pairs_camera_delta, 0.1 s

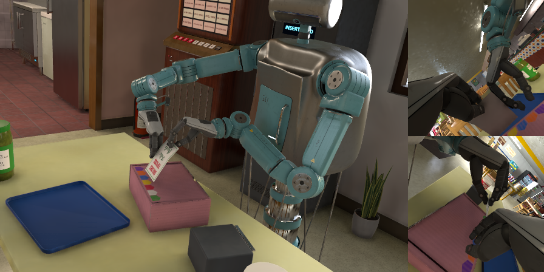R -165 55 1317, -10 94 34, 37 35 -86, 12, tips 15 33 124, 21 60 126, 4 60 125. L -98 25 1241, -73 68 -3, 58 64 51, 0, tips 15 -41 124, 21 -52 125, 4 -51 125. Base. Camera 667, 10 -94 -34

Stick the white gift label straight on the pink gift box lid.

R: position x=+0 y=+0 z=+0 grip=+1 thumb thumb_x=+0 thumb_y=+0 thumb_z=+0 index index_x=+0 index_y=+0 index_z=+0 | L: position x=-3 y=+11 z=+3 rotation rx=-0.8 ry=+2.0 rz=+0.4 grip=+1 thumb thumb_x=+1 thumb_y=-10 thumb_z=-4 index index_x=-1 index_y=+8 index_z=-3 middle middle_x=+1 middle_y=+5 middle_z=-3
